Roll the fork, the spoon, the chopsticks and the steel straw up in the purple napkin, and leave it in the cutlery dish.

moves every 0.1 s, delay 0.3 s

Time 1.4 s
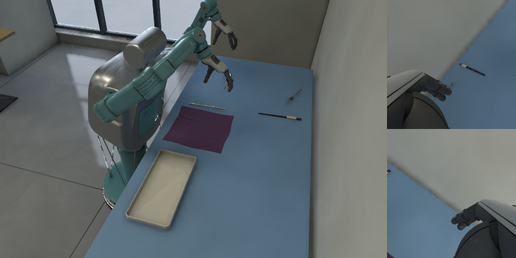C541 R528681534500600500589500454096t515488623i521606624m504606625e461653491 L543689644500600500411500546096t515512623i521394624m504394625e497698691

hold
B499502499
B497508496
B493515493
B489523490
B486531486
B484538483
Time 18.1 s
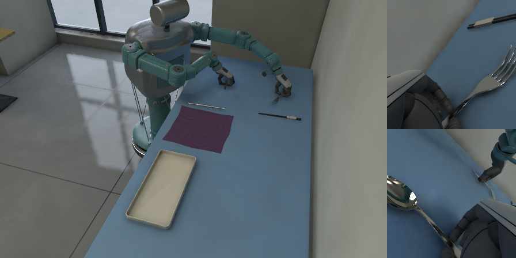C541 R552764658500600500597500477002t517533606i518558607m506544574e480715607 L634764632500600500421500561001t518466607i519443608m506456574e579712711

Rt501506496i501494496m500500497 Lt501492495i501507495m500500497
R500497501t501509495i502491495 L500496500t501490495i501508495m500500497
R500493501m500500497 L499492500i502509496m500500497
R499491500t500508497i501492497m500500497 L500490500t501491496m500500497
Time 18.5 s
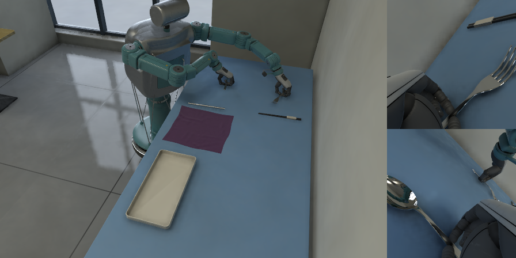C541 R552764658500600500597500477000t518535605i519556606m506544573e481715607 L634764632500600500421500561000t518465605i519445606m506456572e579712710

R500490500t500506498i500496499m500500497 L500491500t501493497i501506497m500500497
R500487500t500503499i500499501m500500497 L500488500t501496498i499503499m500500497
R500484500t500502499i500500501 L500483500t501498499i498500500
R500477500 L500477500
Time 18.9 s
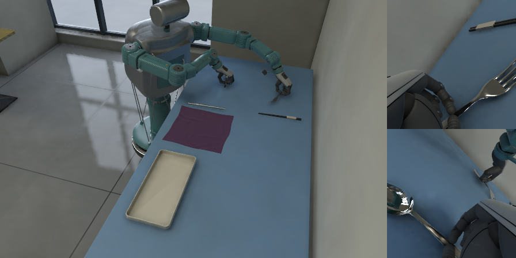C541 R552760658500600500597500477000t518536606i519553606m506544569e481713607 L633760632500600500421500561000t517464606i521448606m506456569e579710711

R500472500i500499499m500500501e502479499 L500472500m500500501
R500468500e501467498 L501468500m500500502
R500468500m500500502e500461500 L500468501
R500478500e499472500 L500478500
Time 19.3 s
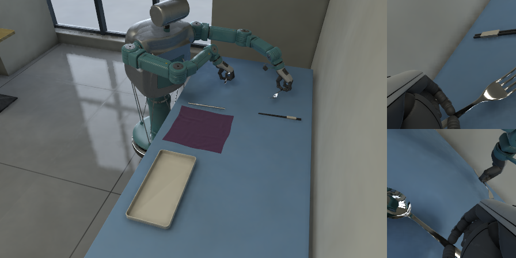C541 R552751658500600500597500477000t517536606i519554607m506544567e481707607 L633751632500600500421500561000t517464606i519447607m506456567e579707711

L500491500m500500501
hold
Rt501502499
R500499500
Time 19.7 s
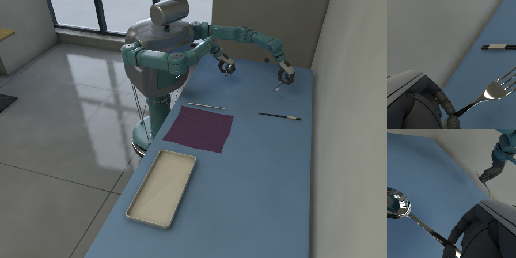C541 R552742658500600500597500477000t517536606i519554607m506544569e481696607 L634742632500600500421500561000t517464606i519447607m506456569e579703710

B503495499
B510485495
B517473491
B523463488
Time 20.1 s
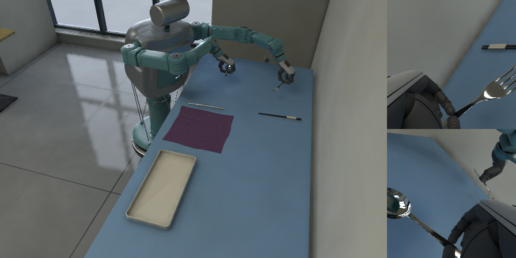C541 R552742658500600500597500477000t518536606i519554607m506544569e481696606 L633742631500600500421500561000t517464606i519447607m506456569e579703709

B528456487
B531451485
B531450485
B530452485
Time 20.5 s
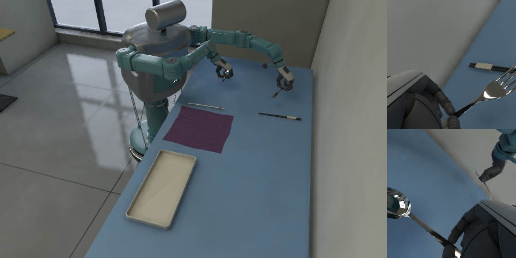C541 R546742640500600500597500474000t518536606i519554607m506544569e475696594 L627742612500600500423500563000t517464606i519447607m506456569e576703695

B527457487
B522466489
B515476492
B508487496
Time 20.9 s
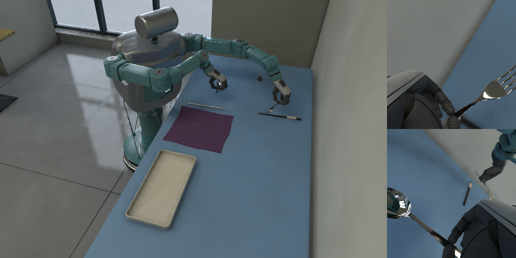C541 R534742607500600500595500469000t518536606i519554607m506544569e460696562 L614742575500600500426500567000t517464606i519447607m506456569e566703657

Ri500499500
hold
hold
hold
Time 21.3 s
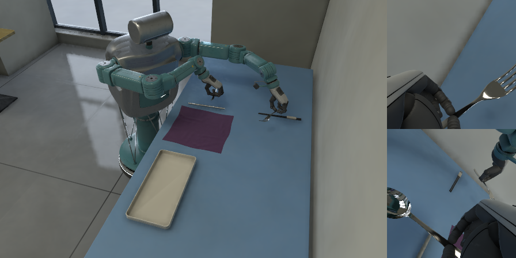C541 R530742598500600500595500468000t518536606i519554607m506544569e455696553 L609742564500600500427500568000t517464606i519447607m506456569e563703647

hold
hold
hold
R494499489
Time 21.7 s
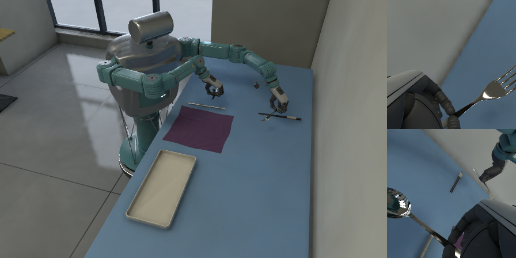C541 R531742598500600500595500468000t518536606i519554607m506544569e456696554 L609742565500600500427500568000t517464606i519447607m506456569e563703648

R487499477
R481499467
R477498462
R473497455e465500464
R470497449e458499463
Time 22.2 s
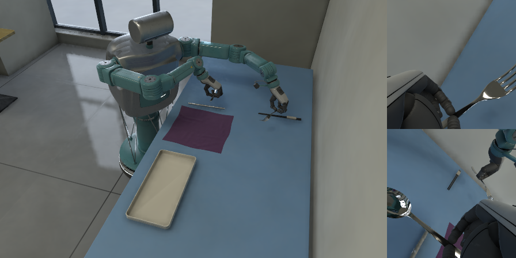C541 R528742594500600500595500468000t518536606i519554607m506544569e452697549 L610742565500600500427500568000t517464606i519447607m506456569e563703648

R468497445e452500464
R468499444500499500500e449503468
R470507448e451508474 Lt502497498i500501501
R473517455e457512481
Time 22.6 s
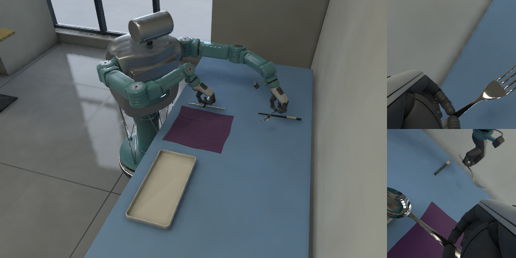C541 R515741572500600500595500468000t518536606i519554607m506544569e432697531 L609742565500600500427500568000t517464606i519447607m506456569e563703648

R482529470
R491537485t501502498 Lt501495498i501503499
R497536495500500501500
R500529499 Li501506496
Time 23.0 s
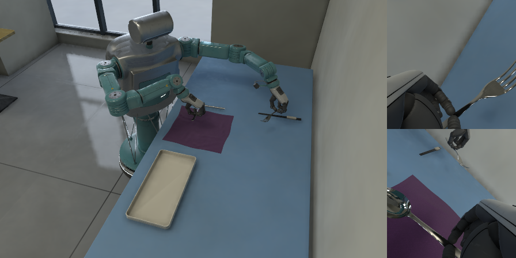C541 R503745551501600500595499468000t518536606i519554607m506544569e414702522 L609742565500600500427500568000t519464606i519446608m506456569e563703648

R501522501 Lt500495498i501507496m500500499
R500516501t501502499
R500509500t500501500i500499500 Li501508495m500500498
R500504500t499500500i500501500 Lt499494497i501508494
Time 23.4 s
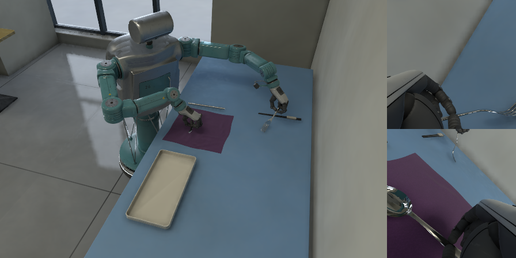C541 R502759549500600500595500469000t518536606i519555607m506544569e413710523 L609742565500600500427500568000t519463605i519445609m506456569e563703648

R500501500t500499500 Lt500494497i502507495m500500498
R500499500t500498500i500502500 Lt500493497i502508495
R500497500t500496501i500503500 Lm500499498
R500497500t499494501i499506500m500500501 Lt500491496i500508495
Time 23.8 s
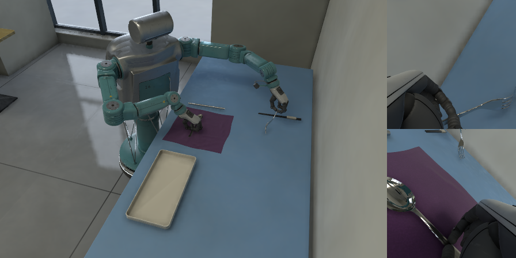C541 R502762549500600500595500469000t518535606i519555608m506544569e413711523 L609742565500600500427500568000t519462605i519447608m506456567e563703648

Rt500497500i499506500m500500503
Rt500500499m500500503 Lt501489494i500509494m500500499
hold
Rt500501500m500500502
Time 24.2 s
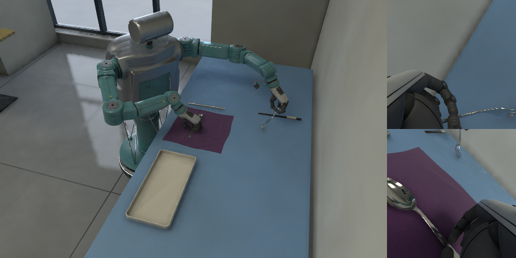C541 R502762549500600500595500469007t518530607i519560607m506544570e413711523 L609742565500600500427500568000t517462606i519448608m506455565e563703648

R500499500 L500501500t502488493i502510494m500500498
R500493500 L501508500
R500486500m500500501e500489499 L501515500
R500478499e499484498 L498520499
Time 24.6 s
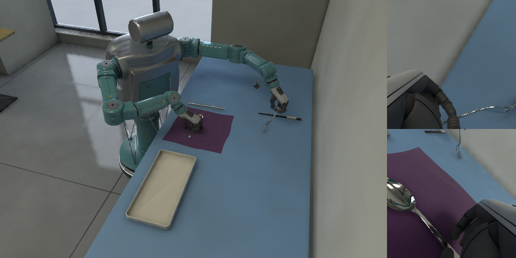C541 R502762549500600500595500469007t518531606i518563608m506543573e413711523 L609742565500600500427500568000t517462607i519449607m506455564e563703648

R499472496500498500500 L495523498
R496468487500492500500 L491523495
R491468476500484500500 L488521492
R487476463500477500500 L486518490
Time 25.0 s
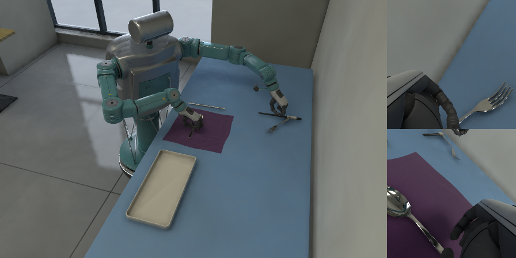C541 R502755549500600500595500469007t518531606i518563608m506543574e413705522 L609748564500600500427500568000t518460606i520450607m506455563e563706648

R485485455500473500500 L486516490
R485492455500475500500 L488514491
R486497460500480500500 L490512493t501493497i501505497m500499498
R488500468500487500500 L494508496t500498499i500501499
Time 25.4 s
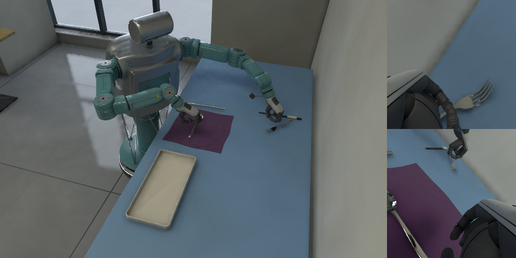C541 R497743537500600500600500494007t518531606i518563608m506543574e402702520 L604757561500600500427500568000t518460606i520450607m506455563e562710647

R491501476500494500500 L497506498t500499499i500499500m500499500
R495500487 L498504500t500502500i499496501m500501503
L498502501t500507502i499491501m500502507
R500500500 L498500502t500509502i498488501m500502511
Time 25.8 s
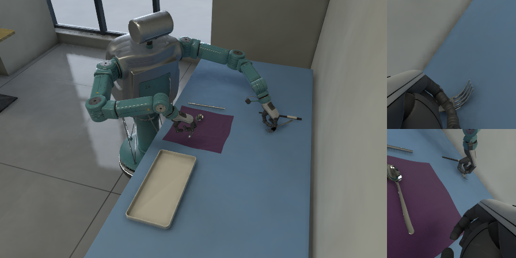C541 R492742522500600500598500519007t518531606i518563608m506543574e397704519 L600761559500600500427500568000t517460606i520450607m506455561e562712645

L497500503t500508501
L496500504t500504499m500500506
L496500505i500498500
L496499504t500501499
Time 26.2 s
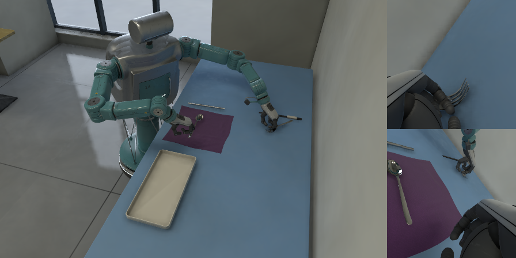C541 R491742519500600500598500519007t518531606i518563608m506543574e397704519 L600762559500600500427500568005t517468608i518439608m507457570e562712647

L497499503t500503500i500497500
Lt500504500i499496499
Lt500503500i500497499
L500500500
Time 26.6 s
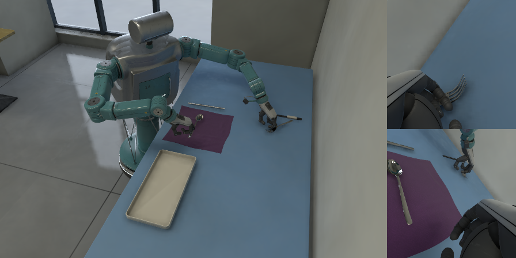C541 R491742519500600500598500519007t518531606i518563608m506543574e397704519 L598762561500600500427500568009t517470606i518436608m507457574e562712649

hold
hold
L500494500
L500486500
L500479500
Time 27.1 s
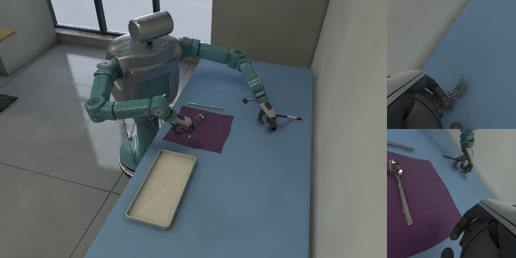C541 R491742519500600500598500519007t518531606i518563608m506543574e397704519 L598762561500600500427500568014t517474606i518432607m507457574e563712649

L501475500e501486500
L507470500501503499500
L514467501503507497500
R500500500500499500500 L526477502504511496500
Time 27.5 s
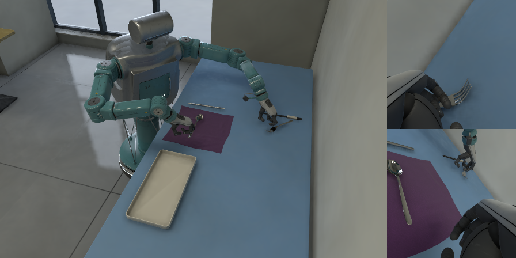C541 R491742519500600500598500519007t518531606i518563608m506543574e397704519 L598756561500600500427500568014t517474606i518432607m507457574e563709649

L537489503504512495500
L538501503504511495500
L533508503503509496500
L526512503502506497500
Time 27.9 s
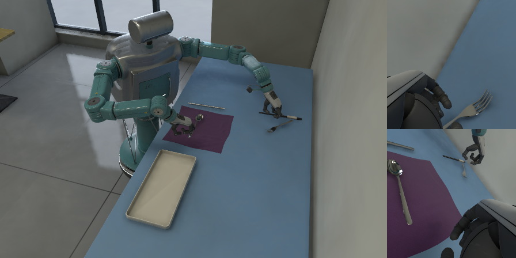C541 R491742519500600500598500520007t518531606i518563608m506543574e397704519 L604745562503600503434500575014t517474606i518432607m507457574e563704647

L519513503501503498500
L510509501
hold
hold
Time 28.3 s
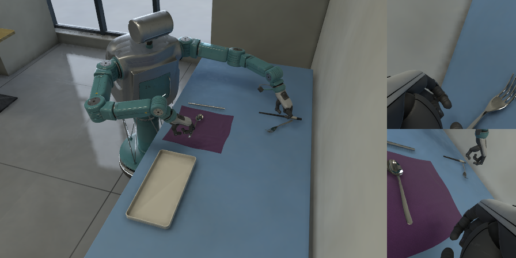C541 R491742519500600500598500520007t518531606i518563608m506543574e397704519 L618747563509599507444500583014t517474606i518432607m507457574e560704639

hold
hold
hold
L502512502
L503524504
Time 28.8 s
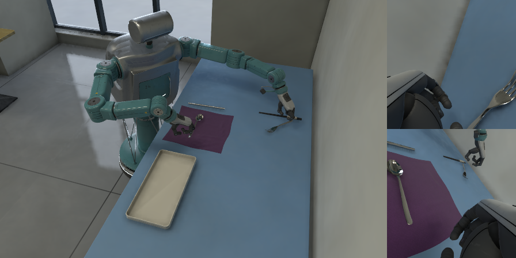C541 R491742519500600500598500520007t518531606i518563608m506543574e397704519 L621749563510599507445500583014t517474606i518432607m507457574e559705637

L502528503
L501524501
L500519500
L500515500t500497500i500502500
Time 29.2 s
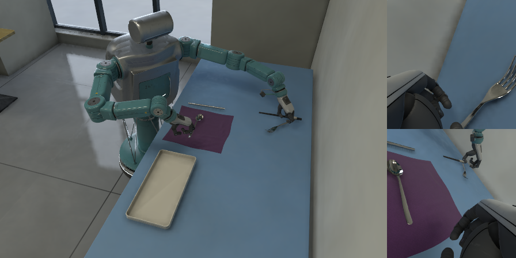C541 R491742519500600500598500520007t518531606i518563608m506543574e397704519 L622757564510599507445500583014t517474606i518432607m507457574e559709637

L500508500t500495500i500505500
L500504500
L499502500i500504500
L499502500i500504501
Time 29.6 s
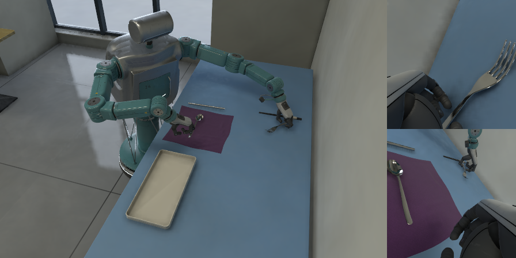C541 R491742519500600500598500520007t518531606i518563608m506543574e397704519 L622763564510599507445500583013t517473606i518433607m507457574e559712637

L500503500t500499500i500504501
Lt500498500i500504501
L500503501t500497500i500504500
Lt500496500i500504500
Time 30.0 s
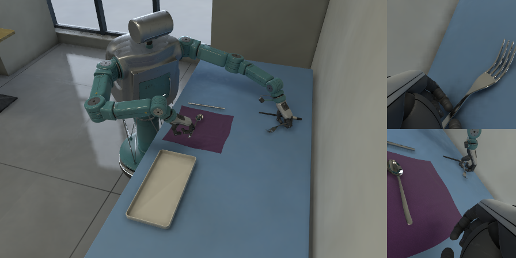C541 R491742519500600500598500520007t518531606i518563608m506543574e397704519 L621764564510599506445500583006t517469606i518439607m507457574e559712637

L500502501i500504501
L500501501t500497500i500504501
L500501501t500500499i500501500
L500500501t501497497i501503497m500500498
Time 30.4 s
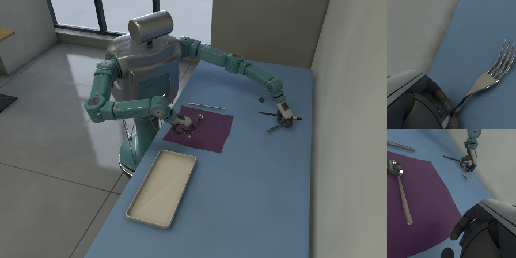C541 R491742519500600500598500520007t518531606i518563608m506543574e397704519 L621764564510599506445501583000t517465607i519443607m507457574e559712637

L500497501t501493495i501506495m500500497
L500493500t501492496i501507496m500500497
R500500500 L500490500t501492497i502508497m500500497
L500489500i501507497m500500497
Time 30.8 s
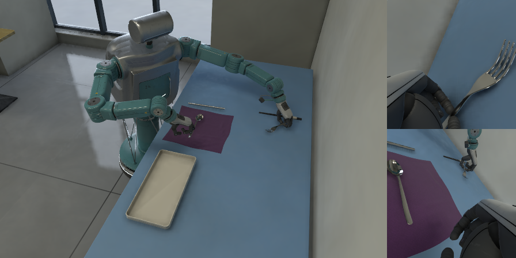C541 R491742519500600500598500520007t518531606i518563608m506543574e397704519 L621763564510599507445500583000t518465606i519445607m507457573e559712637

L500486500t500495498i500504498m500500497
L500482500t500498499i499501500m500500497
L500476500m500499498
L500471500e502483501
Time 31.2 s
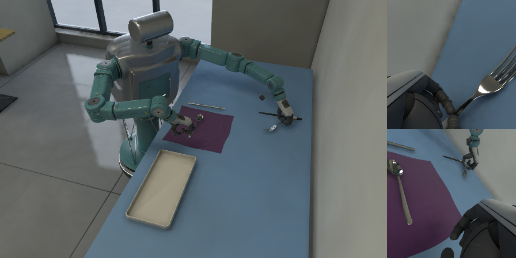C541 R491742519500600500598500520007t518531606i518563608m506543574e397704519 L621759564510599507445500583000t518463606i519447606m507457569e559711637

L500468500m500500501
L500469500
L500480500
L500493500
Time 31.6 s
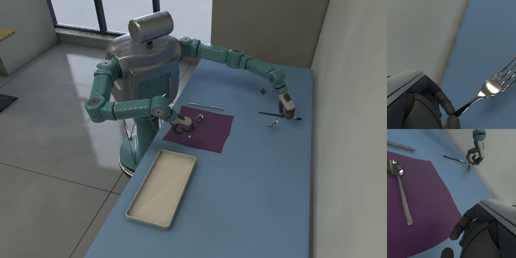C541 R491742519500600500598500520007t518531606i518563608m506543574e397704519 L622747564510599507445500583000t517464606i519446607m507456567e560704638

hold
Lt501496498i501503499
L498499500m500500498
L490496500500499500500m500500497
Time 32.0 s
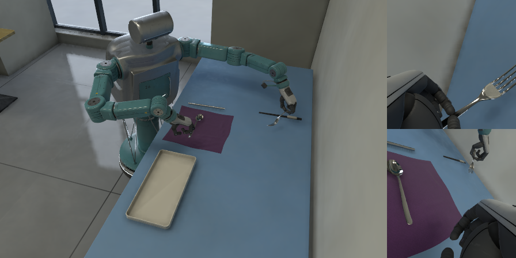C541 R491742519500600500598500520007t518531606i518563608m506543574e397704519 L622742564510599507445500583000t517464606i519446607m507456568e560701637

L481492500500497500500
R500500500 L471489500499496501500m500499498
L463487500499494501500t501494498i500504498m500499498
L455488501499492501500t501494497i500505497
